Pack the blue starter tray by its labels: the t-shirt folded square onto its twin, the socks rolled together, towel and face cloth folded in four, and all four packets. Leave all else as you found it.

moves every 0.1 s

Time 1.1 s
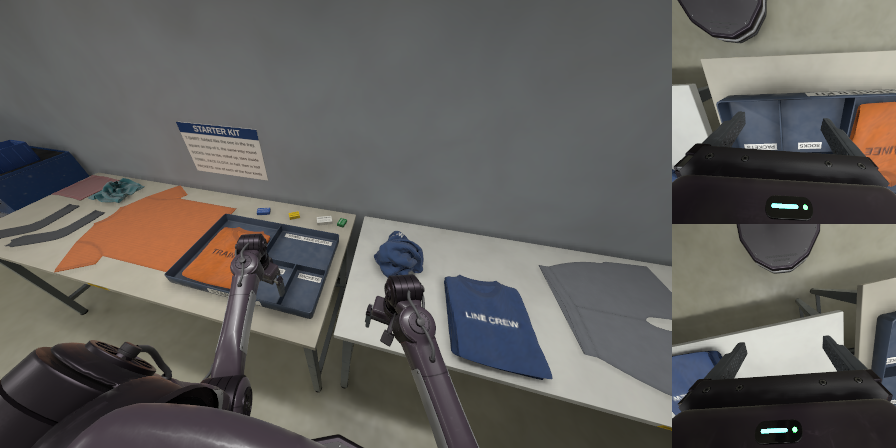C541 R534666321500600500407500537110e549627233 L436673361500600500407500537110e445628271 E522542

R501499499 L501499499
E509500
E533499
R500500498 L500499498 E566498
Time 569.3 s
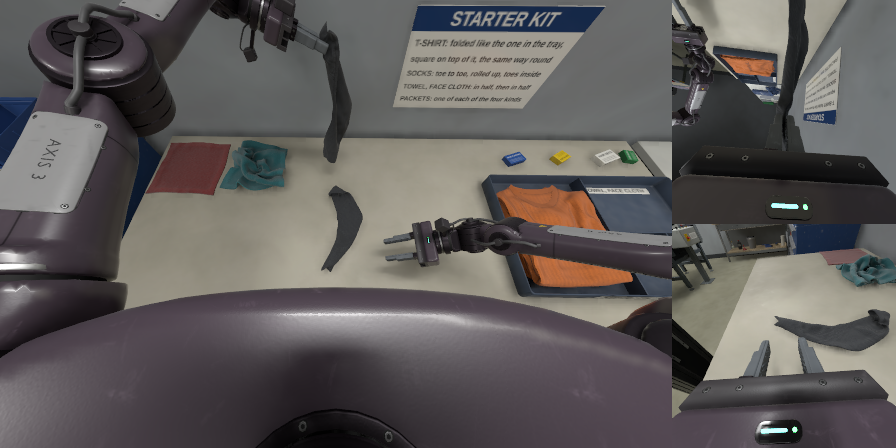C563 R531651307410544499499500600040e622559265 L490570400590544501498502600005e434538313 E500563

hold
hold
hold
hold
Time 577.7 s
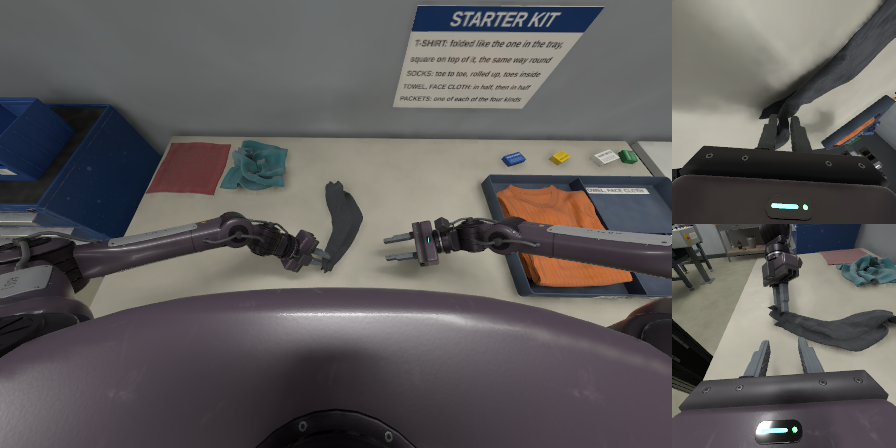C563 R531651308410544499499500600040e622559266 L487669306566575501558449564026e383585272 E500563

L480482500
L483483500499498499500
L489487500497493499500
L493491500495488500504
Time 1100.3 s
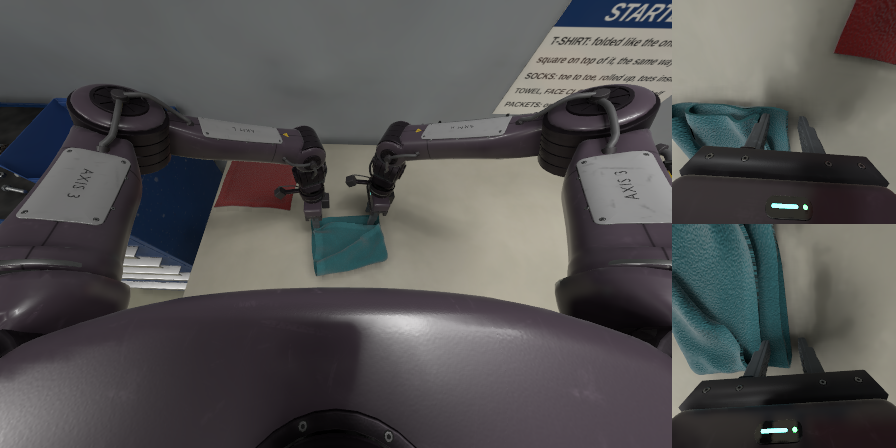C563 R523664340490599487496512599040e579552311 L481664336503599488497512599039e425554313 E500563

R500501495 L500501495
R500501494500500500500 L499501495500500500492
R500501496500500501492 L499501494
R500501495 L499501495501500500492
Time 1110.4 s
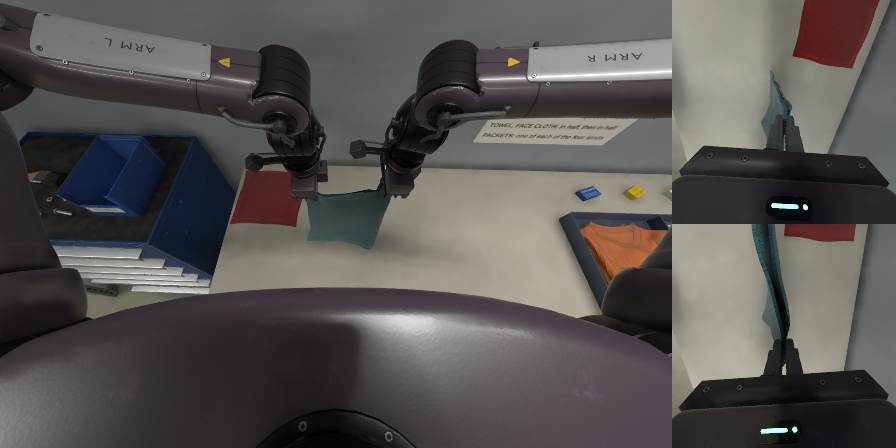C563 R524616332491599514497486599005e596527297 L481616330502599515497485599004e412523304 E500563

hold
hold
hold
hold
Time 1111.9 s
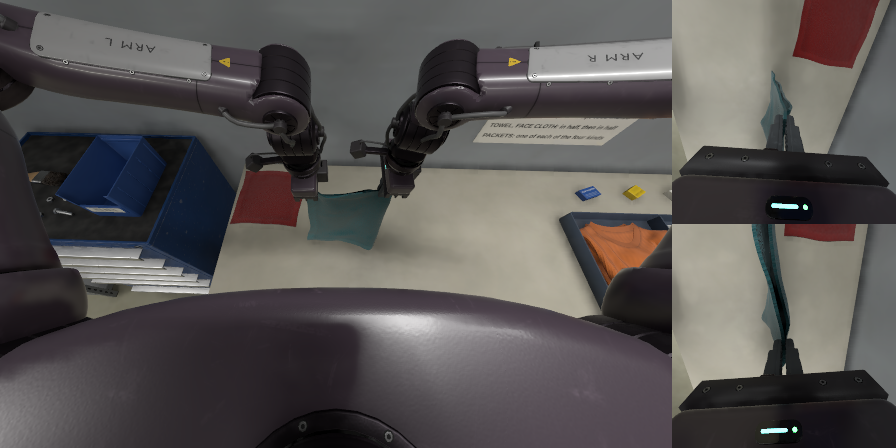C563 R524616332491599514497486599005e597527297 L481616330502599515497485599004e412523304 E500563

R512496501501500500500 L512496501501500500500e516488501
R516496502501501500500 L515495503e519492503
R517496502 L517495503e517498505
R516496502 L517495503e516497504
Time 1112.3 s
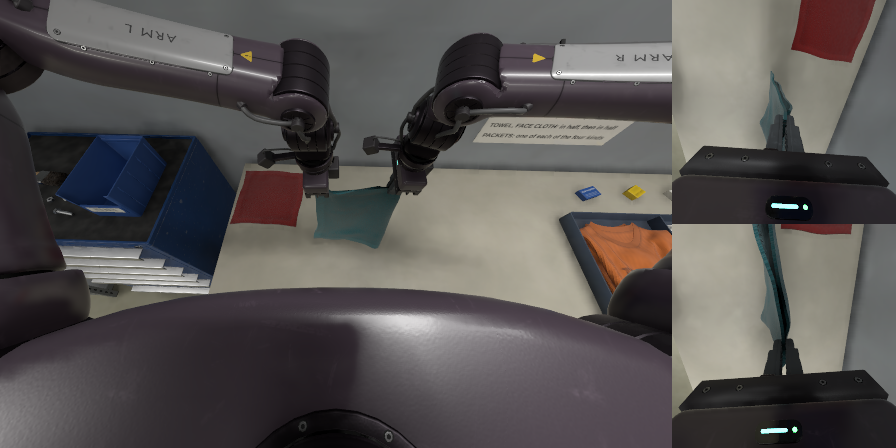C563 R530614333491599515497485599005e601527293 L487614331502599515497485599004e419520305 E500563

R515496502501500500500 L515496503501500500500e516499504
R515495502 L515495503e516500504
R515495501501501500500 L515495502501501500500
R516495501 L515495502
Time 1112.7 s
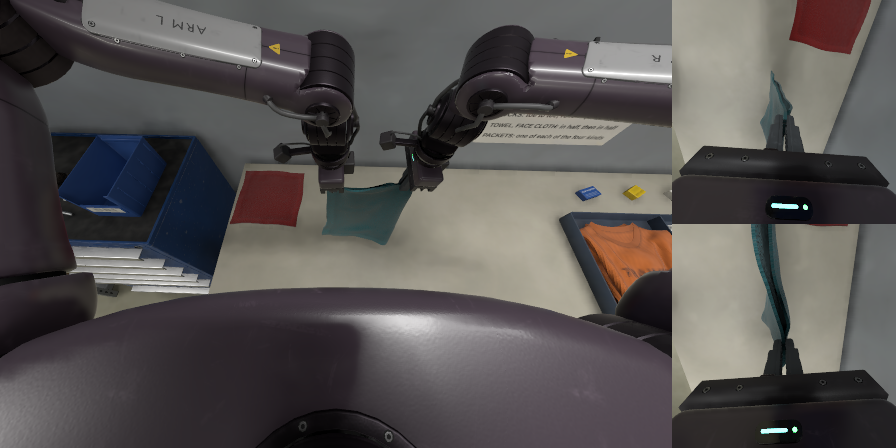C563 R537613335491598516498484599005e606528288 L494613333502599516497484599004e426519307 E500563

R516495502 L516496502
R515495502501500499500 L516496502501500500500
R515495502 L515495502
R515495502501501500500 L515495502501500499500
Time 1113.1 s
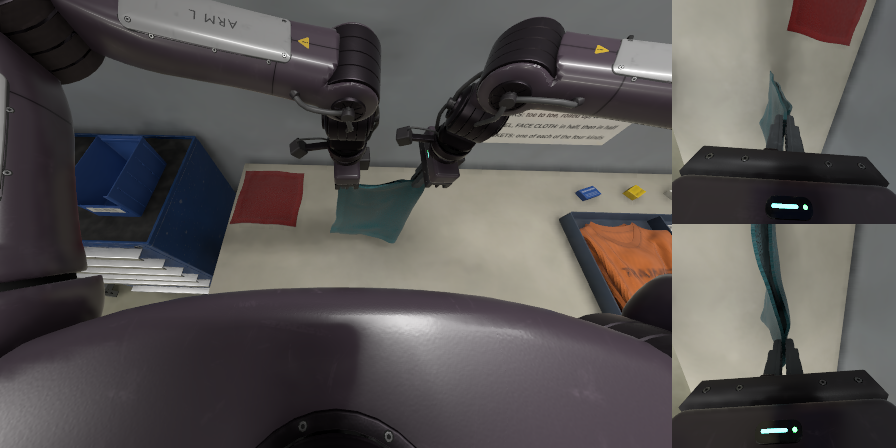C563 R545611336492598517498483599005e610528284 L502611335502599517498483599004e432519308 E500563

R515495502 L515495502
R515496502 L515495503501501500500
R515496502501500500500 L515495503
R515495502 L515496502501500500500
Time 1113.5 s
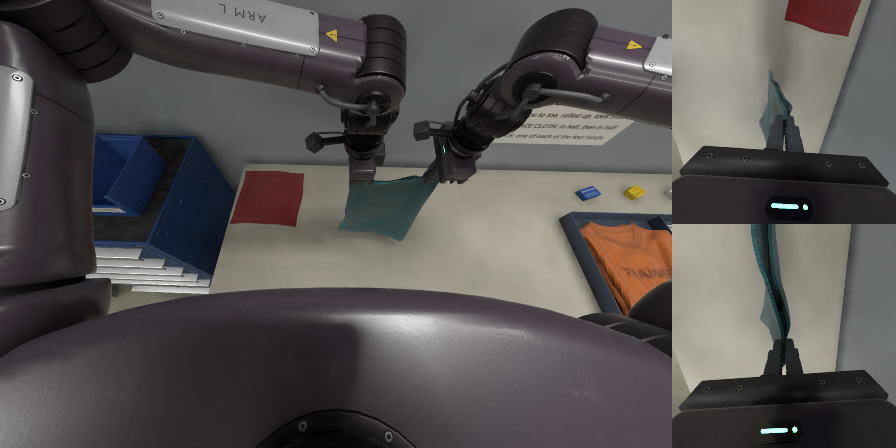C563 R552609338491598517499482598005e614530279 L509609337502598518498482598004e439519308 E500563

R516495502501501500500 L515496502
R515495502 L515495502501500500500e518498498
R515495502 L514495502e518497497
R515495502501500499500 L514495503
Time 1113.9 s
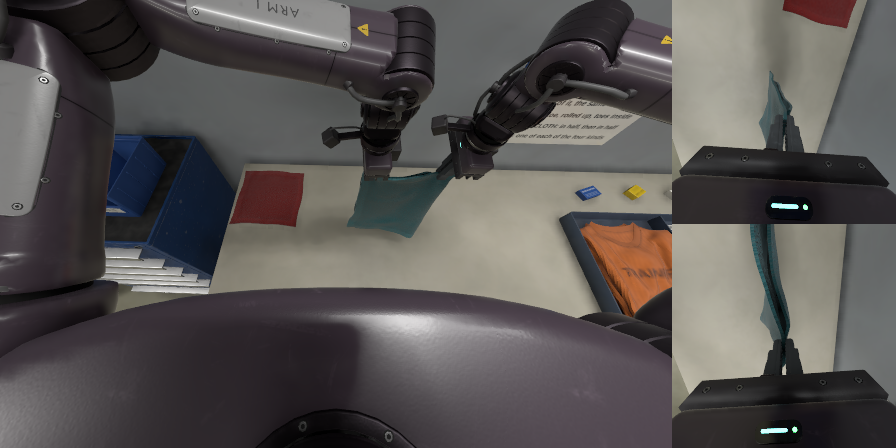C563 R559607339491598518500482598005e616531275 L516607338502598519498481598004e446518307 E500563

R515495502 L515495503501501499500
R515495502501501500500 L515495502
R515495502e504500492 L515496502501500500500
R514495501e503500494 L515496502
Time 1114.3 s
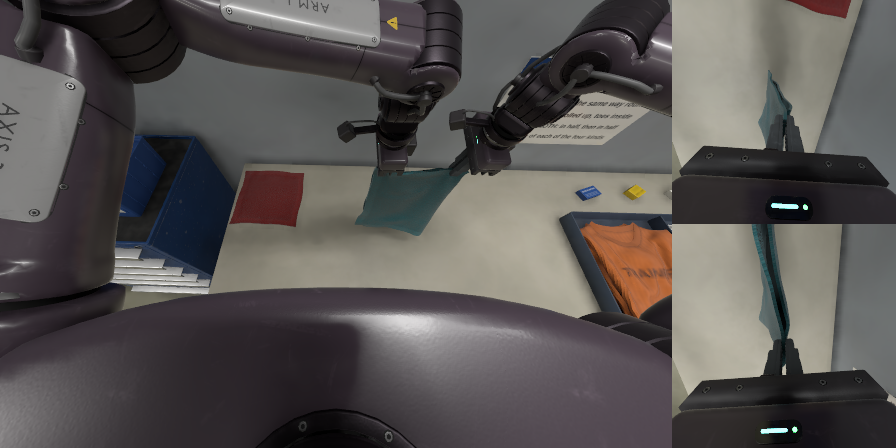C563 R566606341491598519500481598005e619532271 L523606340502598519499481598004e453518307 E500563

R511496501e502499496 L512496502501500500500
R508498501 L507497501
R503498500 L502498499
hold
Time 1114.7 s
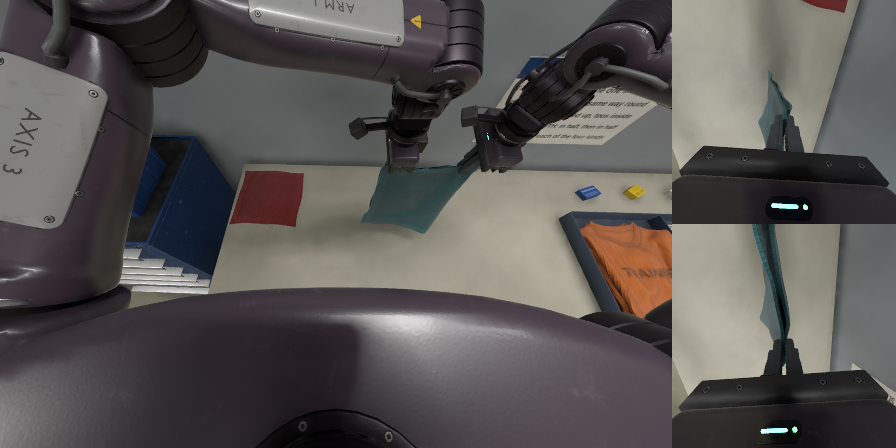C563 R570605341491598519500481598005e619532269 L527605341502598520499480598004e456518306 E500563

R498498499501500500500
hold
hold
hold
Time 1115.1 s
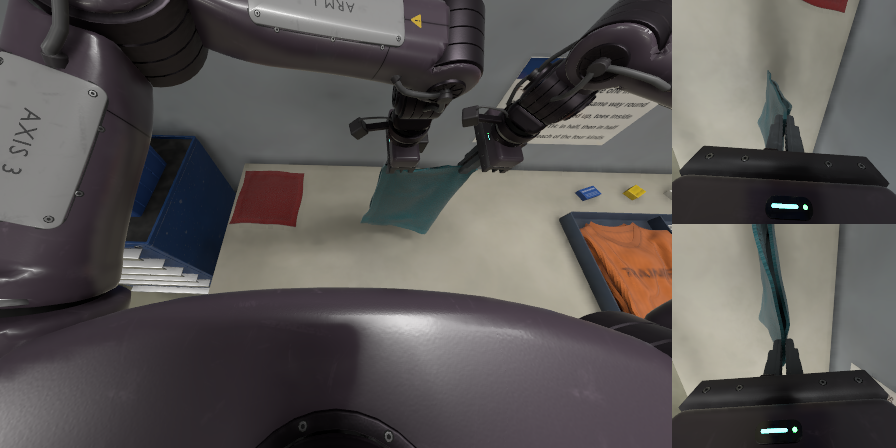C563 R570605341491598520500480598005e620532269 L528605341502598520499480598004e457518306 E500563

hold
L498500499
L497500499
hold
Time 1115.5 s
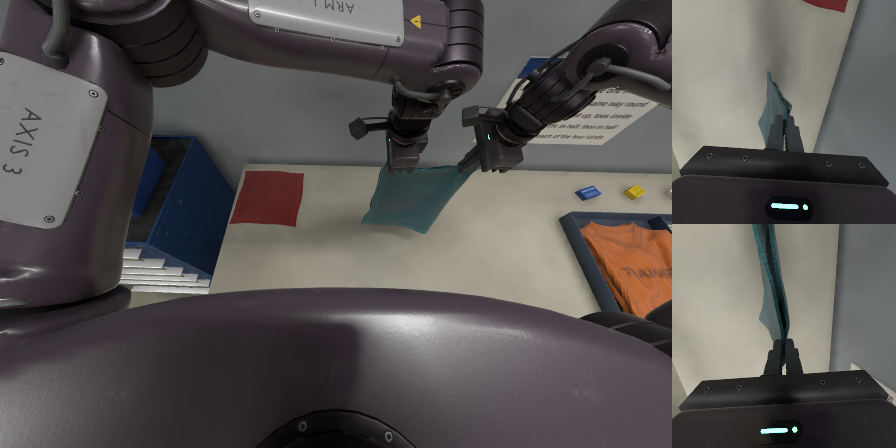C563 R570605342491598520500480598005e619532269 L527605341502598520499480598004e457518306 E500563

hold
R499499498
hold
hold
hold
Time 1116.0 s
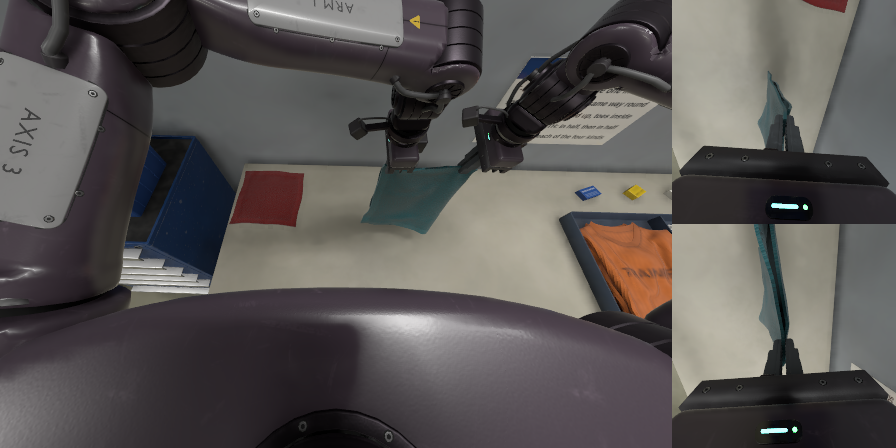C563 R570605341491598520500480598005e620533269 L527605341502598520499480598004e457518306 E500563

hold
hold
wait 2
B500498500
B500496500
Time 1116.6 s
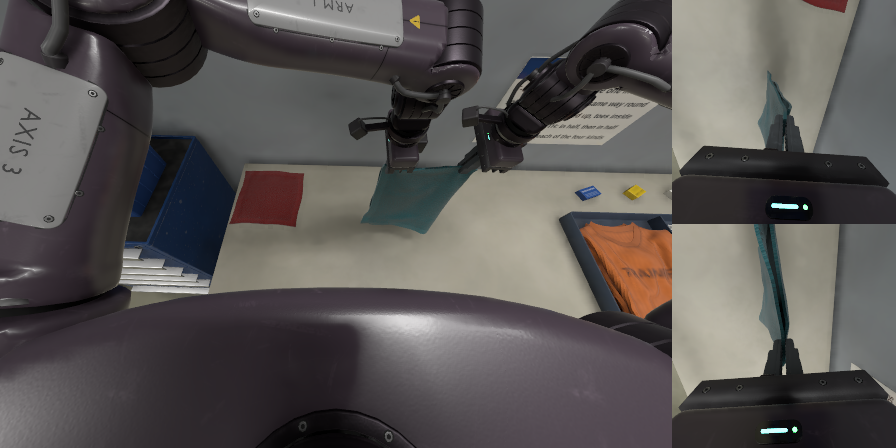C563 R570605341491598520500480598005e620533269 L527605341502598520499480598004e457518306 E500563

B500493500
B500490500
B499487500
B499484500
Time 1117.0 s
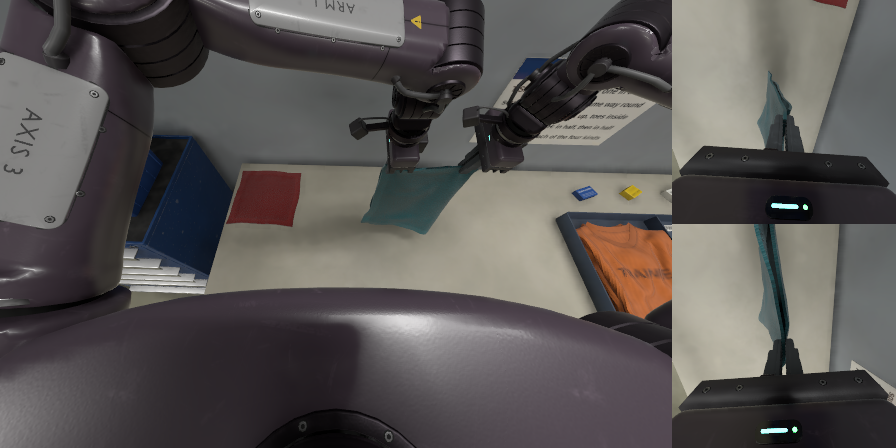C563 R571605341491598520500480598005e620533268 L528605341502598520499480598004e457518306 E500563

B499482500
B500480500
B499477500
B499474500
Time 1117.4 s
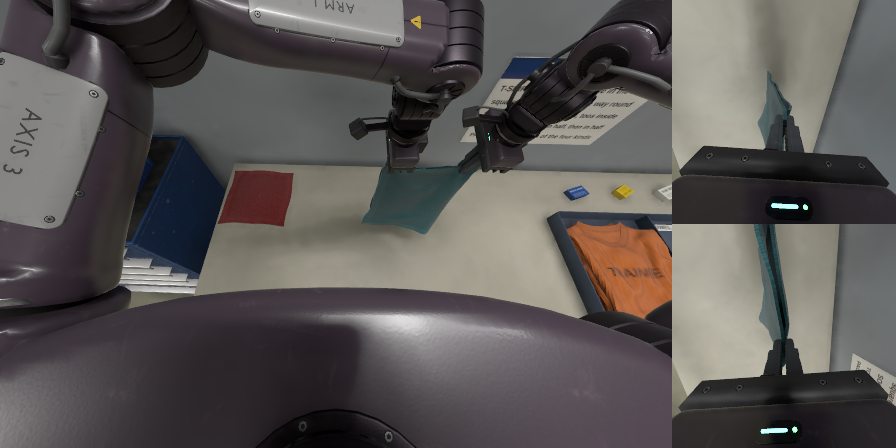C563 R570605341491598520500480598005e620533269 L527605341502598520499480598004e457518306 E500563

B499472500
B499470499
B499467499
B499465500
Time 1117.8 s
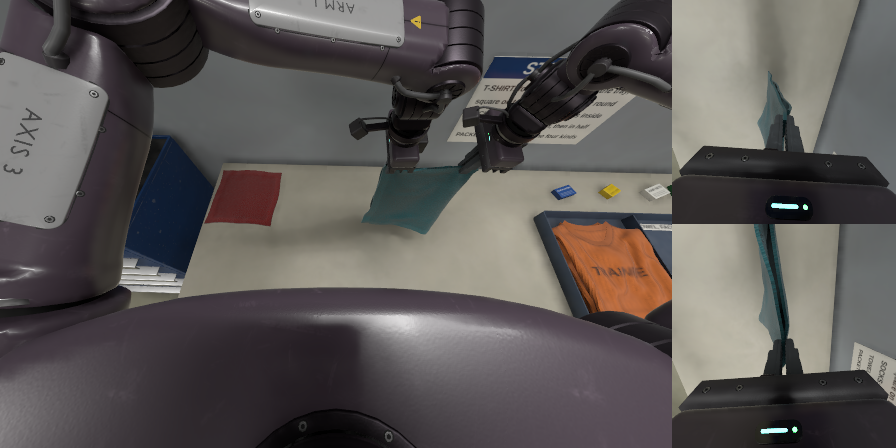C563 R571605341491598520500480598005e620533268 L528605341502598520499480598004e457518306 E500563

B499463500
B499461500
B499459500
B499457500
